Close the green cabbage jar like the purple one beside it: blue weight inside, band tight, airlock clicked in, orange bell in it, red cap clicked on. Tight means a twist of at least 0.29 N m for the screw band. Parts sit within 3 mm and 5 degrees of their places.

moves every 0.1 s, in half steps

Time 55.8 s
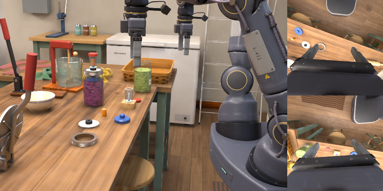C517 R548568635500600500511500401110e595498573 L498553503500600500511500401110e561503457

R502498499500500500460 L503498498
R498502494500500500460
R490506487500500500460
R477516477
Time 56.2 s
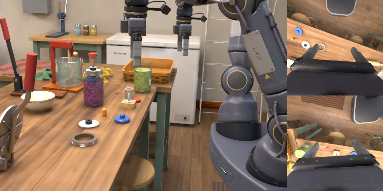C517 R547569634501600500511500401110e595498574 L498553503500600500511500401110e561503457

R462526469
R448538457
R436544449
R431548442501500502460
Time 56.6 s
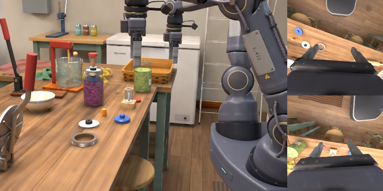C517 R535578625501600500511500401074e592498575 L498553503500600500511500401110e561503457

R430550441501500502462
R430550441
R427550441
R428550442
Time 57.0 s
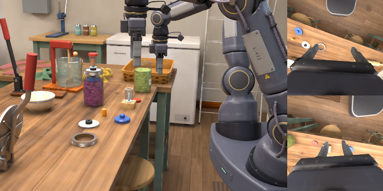C517 R519589613501600500511500401044e583499577 L498553503500600500511500401110e561503457

R428550442
R428550442
R428550442
R428548442
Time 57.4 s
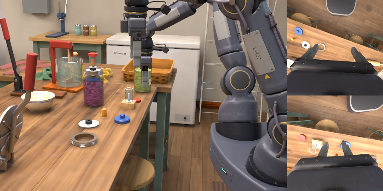C517 R503600601501600500511500401044e569501577 L498553503500600500511500401110e561503457

R431548442
R432550444
R434550446
R443546454500500503500
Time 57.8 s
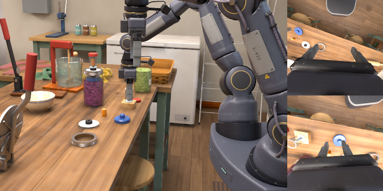C517 R489611589501600500511500401044e553506575 L498553503500600500511500401110e561503457

R457544465
R473540476
R486532486
R496522495
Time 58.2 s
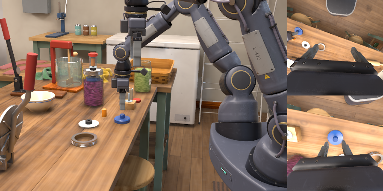C517 R483619585500600500511500401044e544511573 L498553503500600500511500401110e561503457

R500516497
hold
hold
R503498500
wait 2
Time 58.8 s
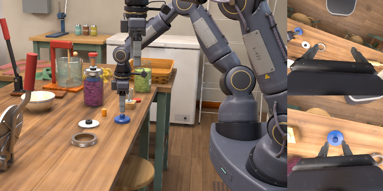C517 R483621585500600500511500401044e543512573 L498553503500600500511500401110e561503457

hold
hold
R503496498
hold
R503496498
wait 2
R502506499
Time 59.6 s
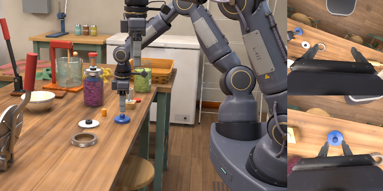C517 R483621585500600500511500401044e543512573 L498553503500600500511500401110e561503457

R502518499
R503530498
R503532498
R502526499
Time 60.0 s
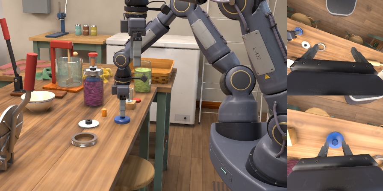C517 R484627585500600500511500401044e540514574 L498553503500600500511500401110e561503457

R502516499
R502508499
hold
hold
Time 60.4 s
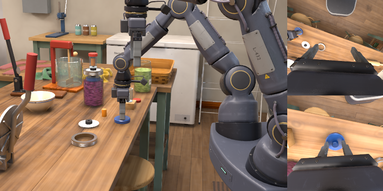C517 R483629585500600500511500401044e539515574 L498553503500600500511500401110e561503457

R503498498500500500495
hold
hold
R502496499500500500495
hold
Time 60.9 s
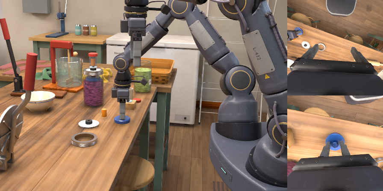C517 R484629585500600500511500401034e539515574 L498553503500600500511500401110e561503457

R502498499500500500495
hold
R502498499500500500495
hold
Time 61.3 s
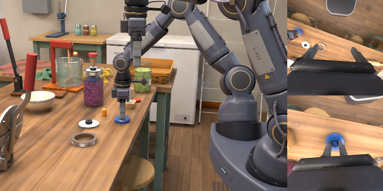C517 R484629585500600500511500401024e539515574 L498553503500600500511500401110e561503457

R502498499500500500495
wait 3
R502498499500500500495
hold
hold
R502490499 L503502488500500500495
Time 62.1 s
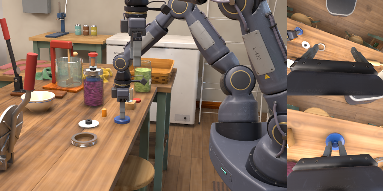C517 R484629585500600500511500401021e539515574 L498553503500600500511500401110e561503457

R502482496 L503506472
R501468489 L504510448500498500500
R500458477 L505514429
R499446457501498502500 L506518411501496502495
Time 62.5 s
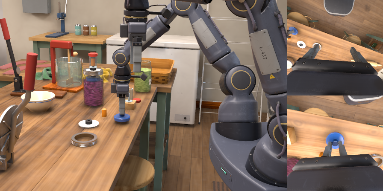C517 R483622582500600500511500401022e541512573 L498556492500600500512500401100e564501451

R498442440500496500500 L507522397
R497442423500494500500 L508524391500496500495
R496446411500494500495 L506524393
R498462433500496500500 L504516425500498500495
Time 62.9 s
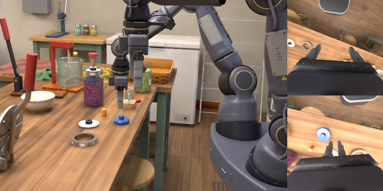C517 R482611565500600500515500401017e547507567 L499561470500600500514500401090e570499439

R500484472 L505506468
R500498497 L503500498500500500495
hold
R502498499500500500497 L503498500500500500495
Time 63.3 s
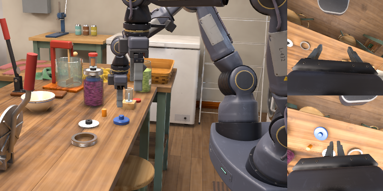C517 R482610564500600500515500401007e547507566 L499562468500600501515501401080e571499437

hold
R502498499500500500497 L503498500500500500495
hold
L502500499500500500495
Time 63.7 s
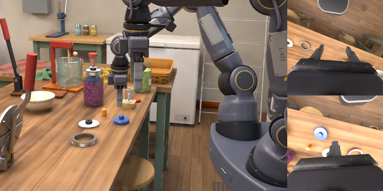C517 R482610564500600500515500401000e547507566 L499562468500600501515500401070e571499437

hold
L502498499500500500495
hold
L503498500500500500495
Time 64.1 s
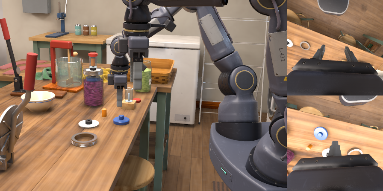C517 R482610564500600500515500401000e547507566 L499562468500600500515500401060e571499437

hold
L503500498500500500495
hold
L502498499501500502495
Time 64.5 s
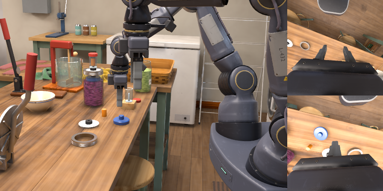C517 R482610564500600500515500401000e547507566 L499562468500600500515500401050e571499437

hold
R501500502500500500540 L503498500500500500500
R502504509500500500540
R503510520500500500540
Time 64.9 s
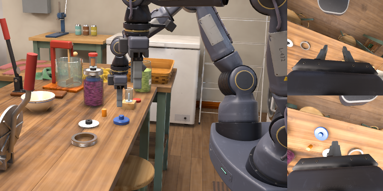C517 R482611565500600500515500401000e547507567 L499562468500600501515501401050e571499437

R504518537500500500540
R506526552500500500540 L502500499500500500497
R505532557501500502535
R505536557
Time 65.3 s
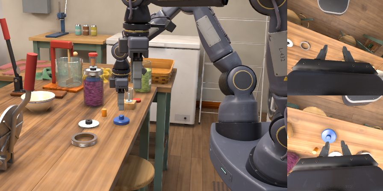C517 R483617576500600500515500401044e545509570 L499562468500600501515501401047e571499437

R503532546
R504524530
R502516516
R501508504
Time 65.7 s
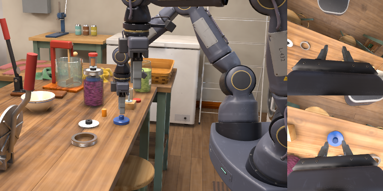C517 R483622582500600500515500401044e542512573 L499562468500600501515501401047e571499437

R502502499
hold
hold
R502506499
R500516497
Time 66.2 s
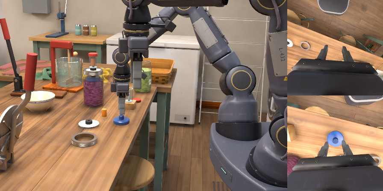C517 R483623582500600500515500401044e542512573 L499562468500600501515501401047e571499437

R502526496
R502530496
R502524499
R502516499
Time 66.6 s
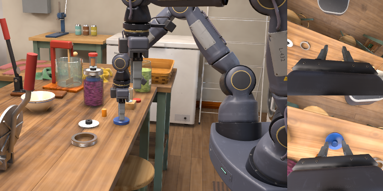C517 R483629581500600500515500401044e538515573 L499562468500600501515501401047e571499437

hold
hold
R503498500500500500492
hold
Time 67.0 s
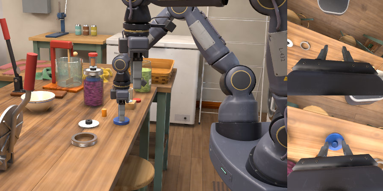C517 R483629581500600500515500401044e538515573 L499562468500600501515501401047e571499437

hold
hold
R502498499500500500492
hold
